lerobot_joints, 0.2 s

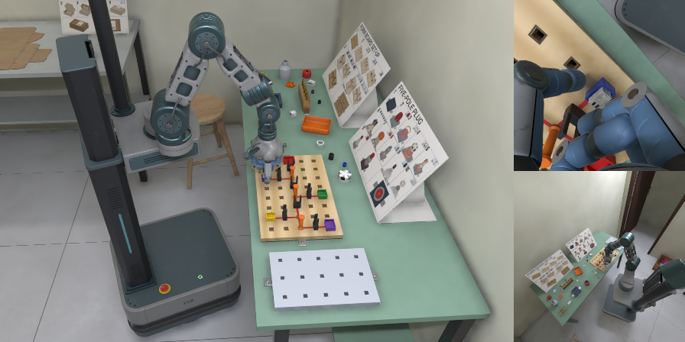R joints 91 -74 20 132 0 28 -89, 331 -253 49, 0 0 -100, 32 95 0, 46, tips 0 -32 157, -15 0 129, 0 33 157, 23 0 97. Torso joints 580. Base. Camera -128 -1264 1042, 29 69 -66, 92 -38 1
{"j1.pos": 91.5, "j2.pos": -74.1, "j3.pos": 19.8, "j4.pos": 132.1, "j5.pos": 0.2, "j6.pos": 28.2, "j7.pos": -88.5, "grip.pos": 29, "thumb_x.pos": 0.0, "thumb_y.pos": -32.2, "thumb_z.pos": 157.2, "index_x.pos": -14.9, "index_y.pos": 0.0, "index_z.pos": 129.5, "middle_x.pos": 0.0, "middle_y.pos": 32.5, "middle_z.pos": 157.4, "ring_x.pos": 22.7, "ring_y.pos": 0.0, "ring_z.pos": 96.9, "t1.pos": 579.8, "forward.pos": 0.0, "left.pos": 0.0, "turn_left.pos": 0.0}

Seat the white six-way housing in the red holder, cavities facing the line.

{"j1.pos": 89.4, "j2.pos": -75.5, "j3.pos": 14.0, "j4.pos": 132.6, "j5.pos": 0.2, "j6.pos": 33.5, "j7.pos": -85.1, "grip.pos": 29, "thumb_x.pos": 0.0, "thumb_y.pos": -32.7, "thumb_z.pos": 156.5, "index_x.pos": -17.2, "index_y.pos": 0.0, "index_z.pos": 127.0, "middle_x.pos": 0.0, "middle_y.pos": 32.3, "middle_z.pos": 156.9, "ring_x.pos": 23.4, "ring_y.pos": 0.0, "ring_z.pos": 99.0, "t1.pos": 579.8, "forward.pos": 0.1, "left.pos": 0.0, "turn_left.pos": 0.0}
